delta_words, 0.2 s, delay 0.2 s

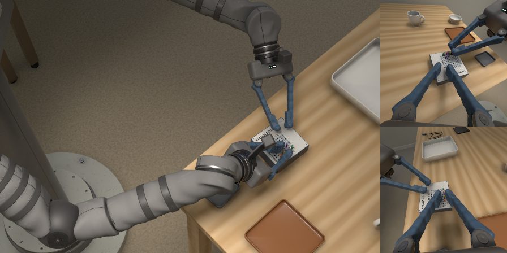R 190 1251 633, 65 58 50, 61 0 -79, 10. L 197 1262 713, 20 54 -81, -97 0 -24, 14. Camera 1315, -2 87 49, 100 2 0

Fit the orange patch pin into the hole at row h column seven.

R down 5 near 1 tipaway 0 L left 2 down 16 away 2 tipaway 1 tipleft 1 open 1
